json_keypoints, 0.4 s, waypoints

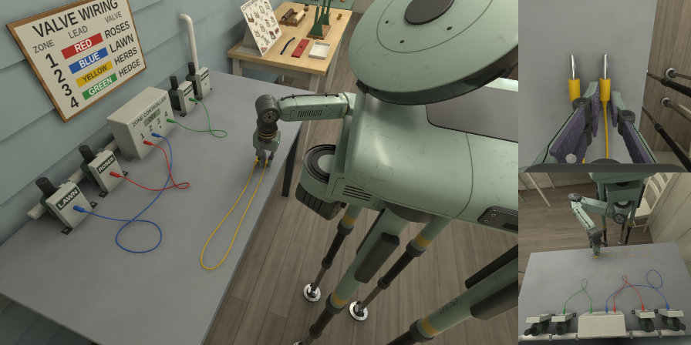R 443 -224 20, 0 -10 -99, -100 0 0, 13. Base. Camera 257 482 726, 20 -66 -72, -95 -32 3
{"arm": {"points": [443.2, -211.0, 139.8, 459.4, -223.6, 20.4, 426.4, -223.5, 20.5]}, "base": [0.0, 0.0, 0.000]}

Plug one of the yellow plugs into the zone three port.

{"arm": {"points": [446.6, -210.8, 156.8, 460.0, -223.4, 37.4, 433.1, -223.3, 37.4]}, "base": [0.5, 0.4, 0.000]}
